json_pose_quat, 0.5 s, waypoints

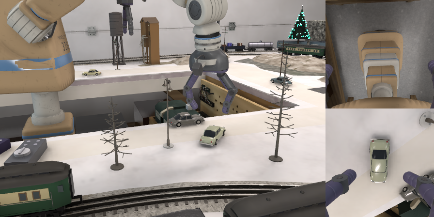R 450 -554 102, 12 12 -99, -71 71 0, 64, tips 0 -40 146, 0 40 147. L 347 -4 268, 0 0 -100, 0 -100 0, 126, tips 0 75 146, 0 -74 147. Camera 150 -1171 315, 26 92 -30, 96 -28 -2
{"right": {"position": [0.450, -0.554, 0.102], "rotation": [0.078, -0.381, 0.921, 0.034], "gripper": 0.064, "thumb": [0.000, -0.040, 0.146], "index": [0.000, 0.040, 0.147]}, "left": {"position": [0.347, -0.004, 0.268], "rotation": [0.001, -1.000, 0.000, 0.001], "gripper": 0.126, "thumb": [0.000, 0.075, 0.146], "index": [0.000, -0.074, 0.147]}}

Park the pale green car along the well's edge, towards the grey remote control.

{"right": {"position": [0.465, -0.539, 0.046], "gripper": 0.043, "thumb": [0.000, -0.030, 0.145], "index": [0.000, 0.026, 0.144]}}
